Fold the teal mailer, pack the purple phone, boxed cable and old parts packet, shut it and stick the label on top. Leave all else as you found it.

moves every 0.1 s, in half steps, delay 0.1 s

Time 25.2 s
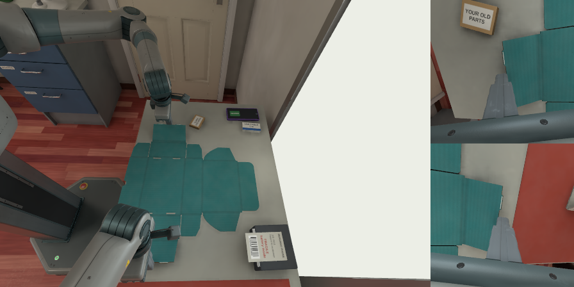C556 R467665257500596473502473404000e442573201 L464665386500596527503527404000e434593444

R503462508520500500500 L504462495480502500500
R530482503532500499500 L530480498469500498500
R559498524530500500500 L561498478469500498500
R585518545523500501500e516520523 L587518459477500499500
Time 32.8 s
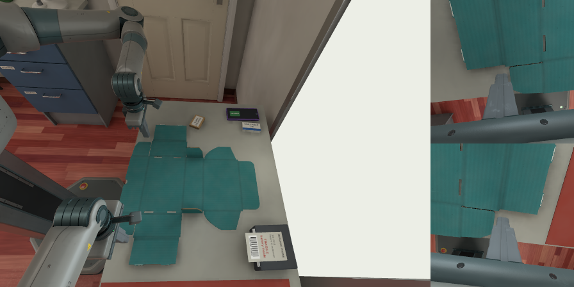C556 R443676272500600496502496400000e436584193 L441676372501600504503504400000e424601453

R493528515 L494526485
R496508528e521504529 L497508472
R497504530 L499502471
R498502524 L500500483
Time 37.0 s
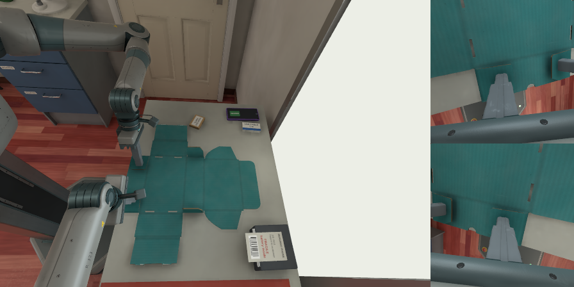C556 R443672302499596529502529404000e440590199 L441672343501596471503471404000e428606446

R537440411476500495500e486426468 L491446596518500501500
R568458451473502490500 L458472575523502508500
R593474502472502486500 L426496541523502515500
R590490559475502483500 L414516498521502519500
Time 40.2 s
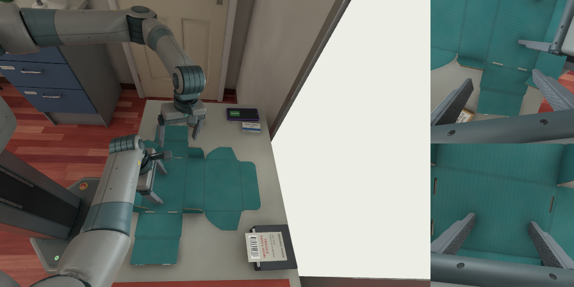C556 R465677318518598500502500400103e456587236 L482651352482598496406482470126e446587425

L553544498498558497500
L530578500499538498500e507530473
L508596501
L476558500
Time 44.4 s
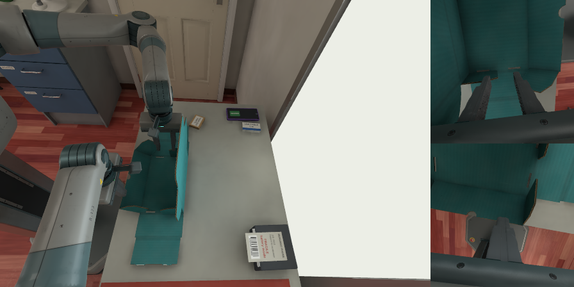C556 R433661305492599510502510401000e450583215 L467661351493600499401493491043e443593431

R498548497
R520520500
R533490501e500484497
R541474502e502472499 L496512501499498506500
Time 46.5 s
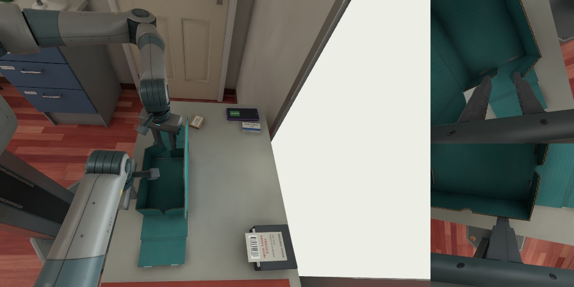C556 R446663304489599510502510401000e449581214 L468661353500600500403500523043e442592433

L490510497505498524500
L490506497506496532500
L488504497505494531508
L486504498502492523500
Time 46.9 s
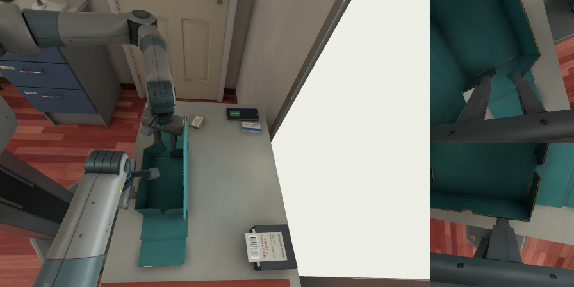C556 R446663304489599510502510401000e449581214 L467661352486599503403486521050e444591429

L487508499501494512508
L487514502498496494500
L492520503495498476500
L497524502493504470500
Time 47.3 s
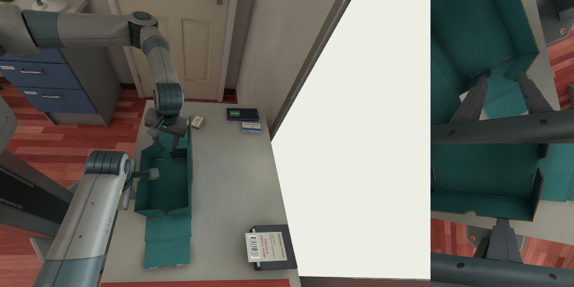C556 R446663304489599510502510401000e449581214 L466660352485599503403485519057e443591430

L499526498493508470492
L496528495495508479500
hold
hold
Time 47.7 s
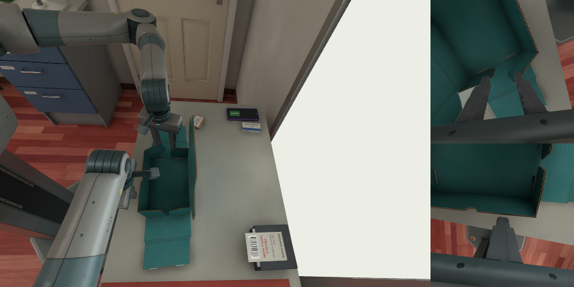C556 R446663304489599510502510401000e449581214 L467661353501600500403501523047e441592434

hold
hold
R503496456502494496500 L492522496497500500495
R507496411504490495500 L493522498497500500489
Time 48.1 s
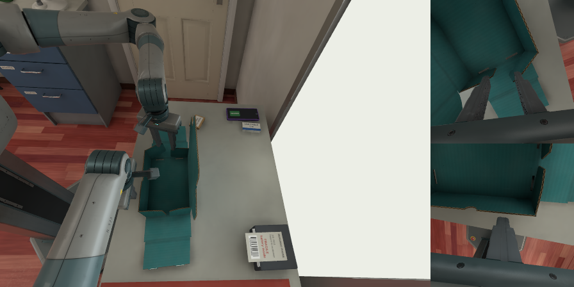C556 R446663301490599510503511401000e449581213 L467662353501600500403501524034e441592434

R514494373507486493500 L495518496
R523496365507486493500e415488369
R541500373508490494500
R562502385508496494500
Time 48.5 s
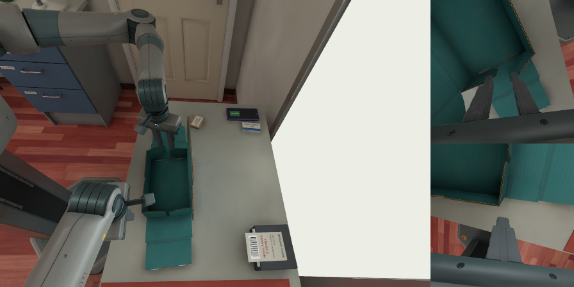C556 R451662279493599514511515402000e435580192 L467662353502600499403502524035e441592434

R580506395508500497500 L494514499
R590508400509500496500
R594508402508500497500
R595510403509500496500
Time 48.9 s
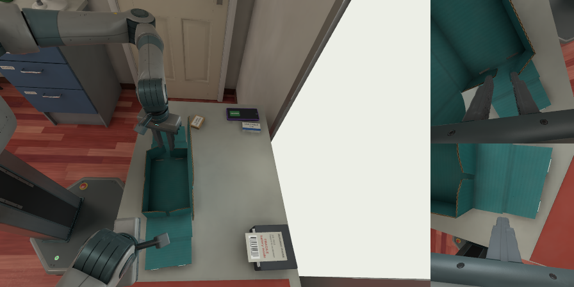C556 R466664262495598520511520403000e424581180 L467662353502600499403502524034e441592434

R591516411509502496500e472506476
R582532423514502495500
R557558459518502497500
R530576493522500499500
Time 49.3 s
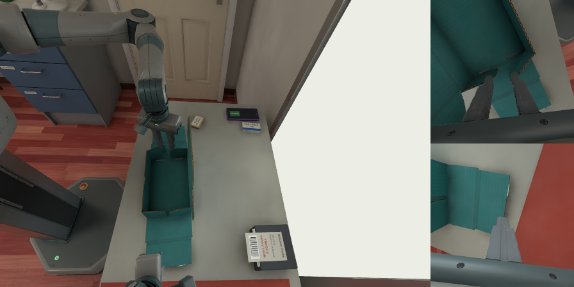C556 R478668251496596527511527404000e420583176 L467662353502600499403502524034e441592434

R507564520523500501500
R498532528521500502500
R497486530527502503500
R495452534534500502510
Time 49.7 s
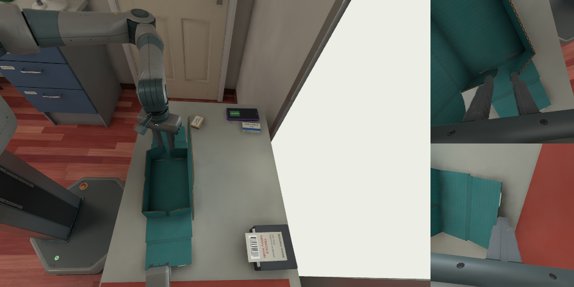C556 R479676253495592539510539409000e418589176 L467662352502600499403502524034e441592434

R493430542540500503500
R494424546540500503500
R496442535530500503500
hold
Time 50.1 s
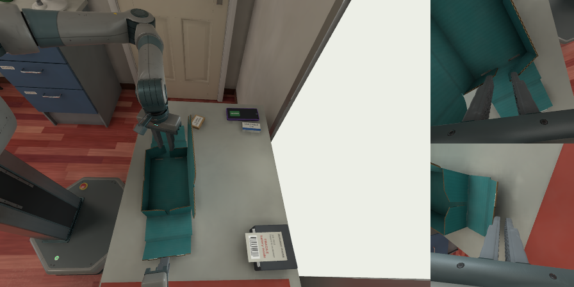C556 R478665260493581558509558419010e415591173 L467661352502600499403502524034e441592434

hold
hold
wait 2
R498498501
R498498504e504494502
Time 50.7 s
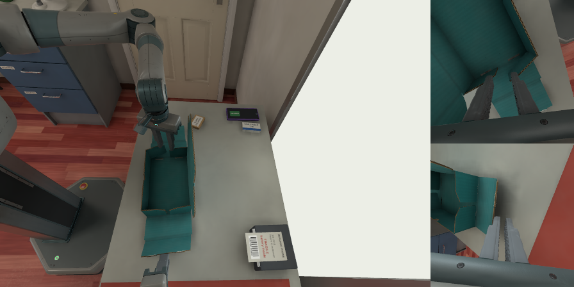C556 R478663260493580560509560421010e414591173 L467661353502600499403502524034e441592434

hold
hold
hold
hold
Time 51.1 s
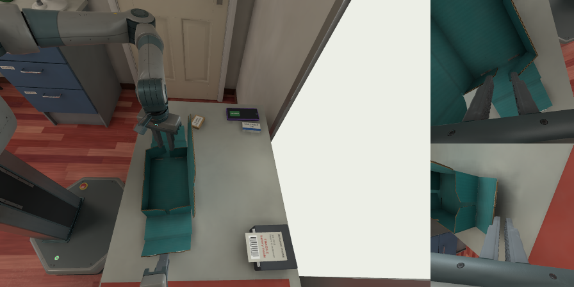C556 R478663260493580560509560421010e414590173 L467661352502600499403502524034e441592434

R498484528511498502522
R500470557524498502540
R495464585534498502533
R491470600536502501514
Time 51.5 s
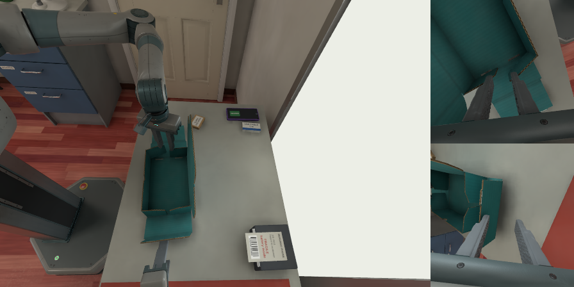C556 R478660267492573568509568428056e415592174 L467661352502600499403502523034e441592434

R484480608532504499500e512532516
R481490613522508496500
R478496612510510493500
R476502606500510490500
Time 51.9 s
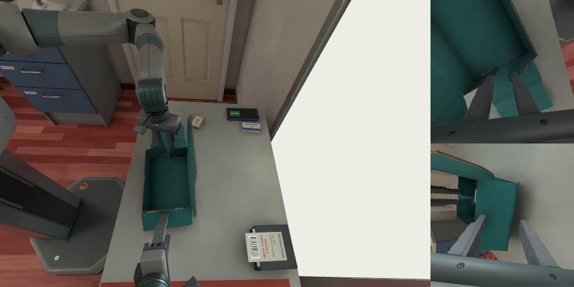C556 R476657285496563578508578438063e417597177 L467661352502600499403502524034e441592434

R481500576497508492500
R489500540
R497500512
R498500504500500500497
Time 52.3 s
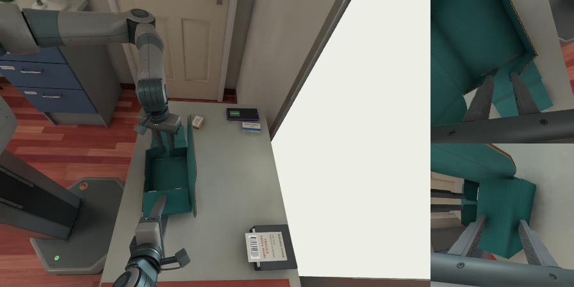C556 R474657295500564577508577436064e420596179 L467661352502600499403502524034e441592434

hold
hold
hold
hold
R495504511488504494500
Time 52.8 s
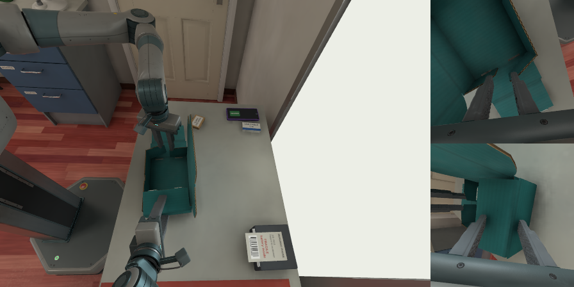C556 R473658295500563577508577437061e420596179 L467661352502600499403502524034e441592434

R491506519476510488500
R488510521465510483500e539438523
R491512514459508485496e548432532
R492514506457506485500
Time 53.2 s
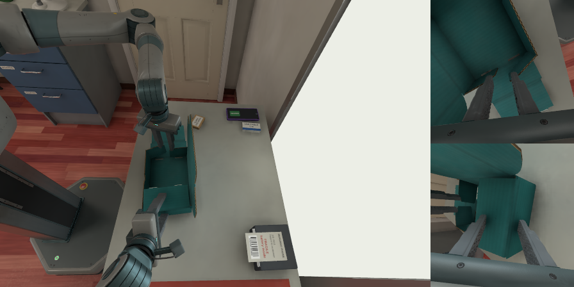C556 R472659297509575566510565425058e425588182 L467661352502600499403502524034e441592434

R494516502455506486494
R494518499454506484500
R494520499454506481495
R493524498456506477500
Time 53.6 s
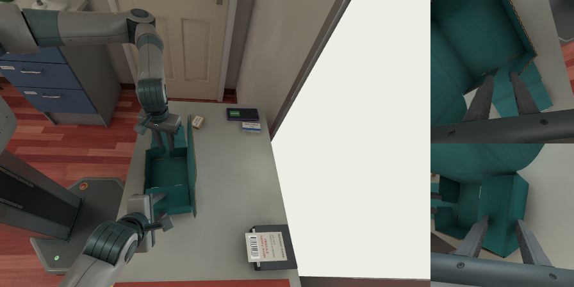C556 R471662297517587547512546412048e433581190 L467662352502600499403502524034e441592434

R491528494460506475491
R492534489462508471500
R489540488465506469490
R489540488463506470484e545528571
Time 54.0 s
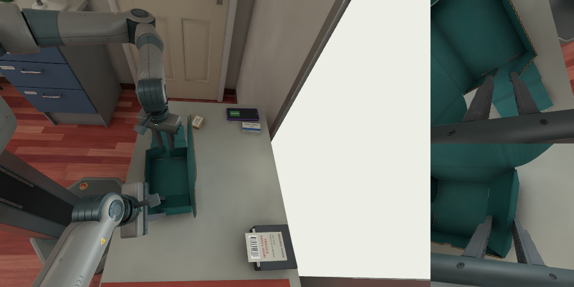C556 R470667296534591522513519403029e441583199 L467662353502600499403502524034e441592434

R489536491464502474500e546524583
R491530494471502484490e537518567
Re520510537
hold
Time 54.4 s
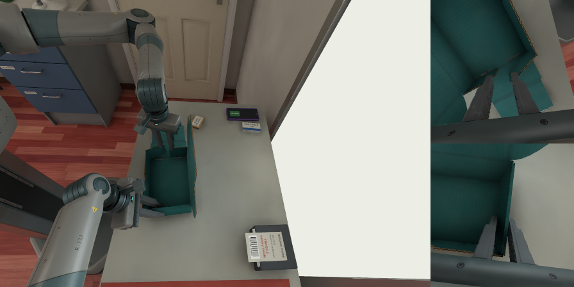C556 R469670294546588507513501401018e447585210 L467662353502600499403502524034e441592434

hold
R496510501500500503494
hold
hold
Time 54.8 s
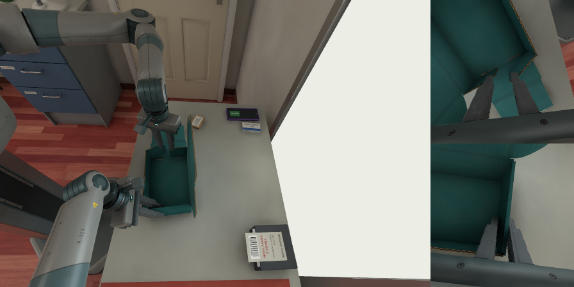C556 R469671294546588506513500401016e447585210 L467662353502600499403502524034e441592434

hold
hold
R494508502500500503507
hold
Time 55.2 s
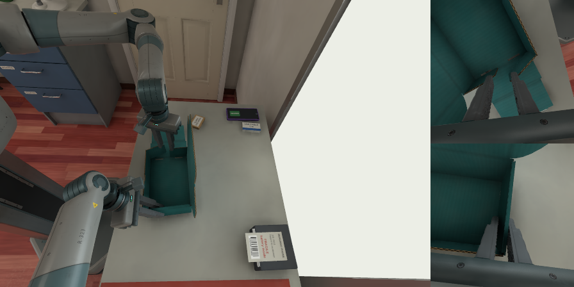C556 R469671294546588506513500401016e447585210 L467662353502600499403502524034e441592434

hold
L496488501500470503500
L498462497501442504500
L502446479501418504500
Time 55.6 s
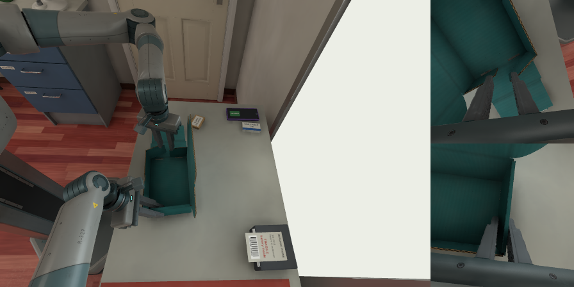C556 R469671294546589506513500401016e447585210 L467660353501600499401501511036e441592434

L508444457500412503496e529478454
L515460429501412502500e539482432
L522474408501412502490
L524486394502412503500
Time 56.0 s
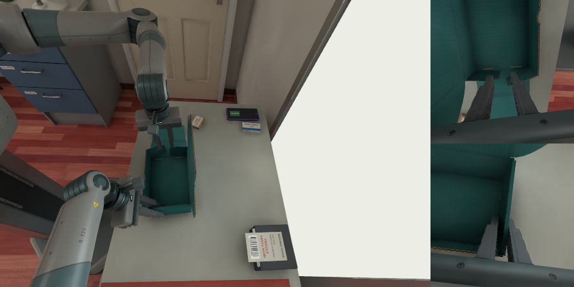C556 R469671294546589506513500401016e447585210 L469653345500600500406500467023e447589424

L525488388501412502493
L525490388501412502500
L525490388501412502493
L526492387501412502500
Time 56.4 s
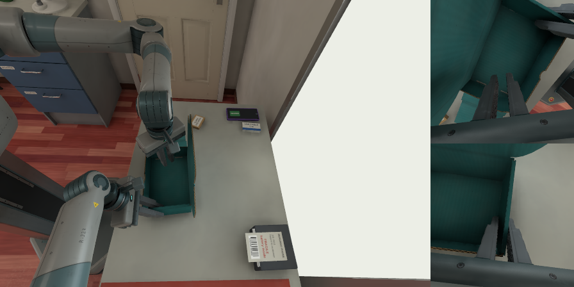C556 R469671294546589506513500401015e447585210 L474651324497600501439499421008e453589406

L526494387500412500492
L526500390500412500500e516500389
L524510394502414499500
L521530406502424499500
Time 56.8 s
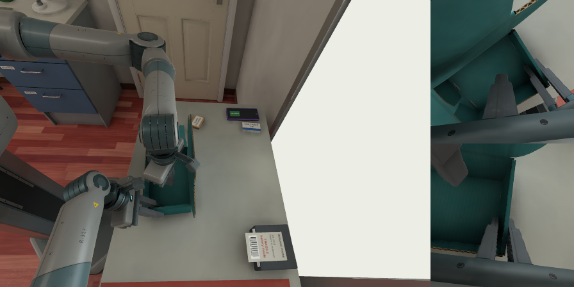C556 R469671294546589506513500401015e447585210 L478651307496600500479499402000e456589386

L516550424502438499500
L510558453499460498500
L504552478
L499532496
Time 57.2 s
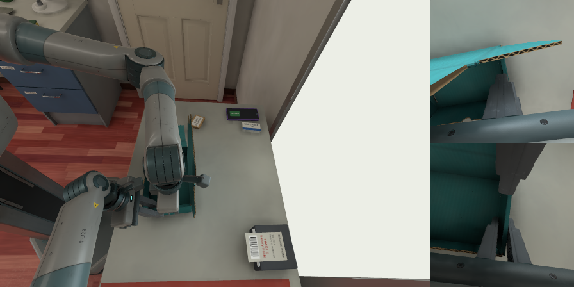C556 R469671294546589506513500401015e447585210 L481658295496600500513501401000e456594376

R497504502498500501490 L498528501
L500536500
R498506504500500503494 L499542498
R498514504 L500548497
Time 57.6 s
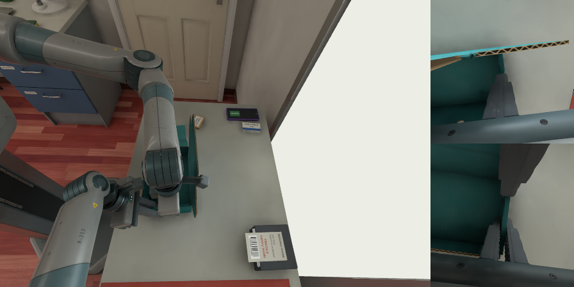C556 R469671294546589506513500401009e447585210 L481658296498600500515501401000e456594376

R498522501 L499554496
R498524501500498503497
R498522501500498503504
R498520501
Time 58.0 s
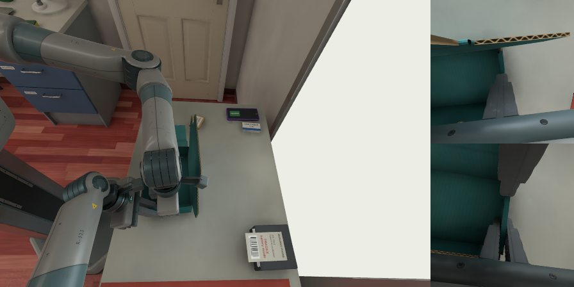C556 R469672294547588506512500401009e447586210 L481659296499600501515501401000e456595375

hold
hold
hold
hold
